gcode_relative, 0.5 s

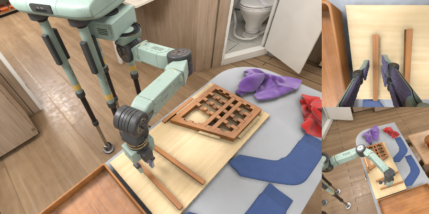R 545 -503 79, 0 0 -100, 39 92 0, 28. Camera 783 -760 735, -33 59 -74, 91 41 -9

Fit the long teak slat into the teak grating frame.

G91 G1 X0.7 Y-0.4 Z-26.7 A0.5 B-0.3 C-0.1 S28.2
